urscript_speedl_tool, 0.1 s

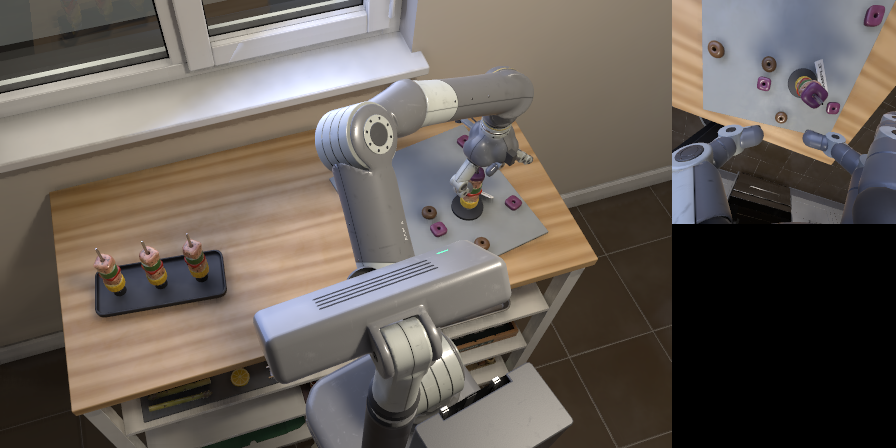R 317 1224 905, -1 100 -1, 78 1 62, 48, tips 0 -38 161, 30 123 158, 0 33 160, -30 124 158. Base. Camera 2266, 0 84 54, 100 0 0

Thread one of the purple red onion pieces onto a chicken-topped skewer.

speedl(in_tool([-0.055, 0.259, 0.132, 0.00, 0.00, 0.00]), a=5)
rq_move(174)
set_thumb([0.000, 0.003, 0.009])
set_index([0.000, 0.000, 0.000])
set_middle([0.000, 0.000, 0.000])
set_ring([0.000, 0.010, -0.010])
set_base([0.000, 0.000, 0.00])
